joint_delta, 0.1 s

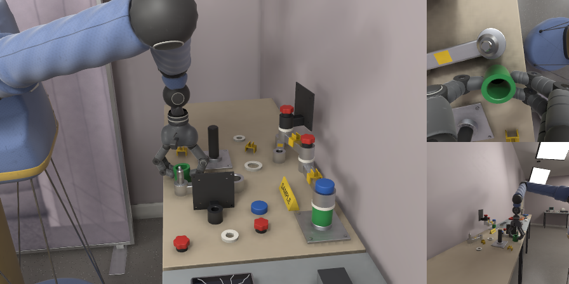R joints 114 37 -125 132 -63 2 23, 558 -170 25, 0 1 -100, -92 39 0, 40, tips 0 -34 160, 15 29 161, -15 29 161. Torso joints 649. Base. Camera 447 -1354 712, 16 88 -44, 98 -19 -3

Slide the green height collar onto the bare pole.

R507502505503496508502485t500516493i500485495m500485495 B500500500
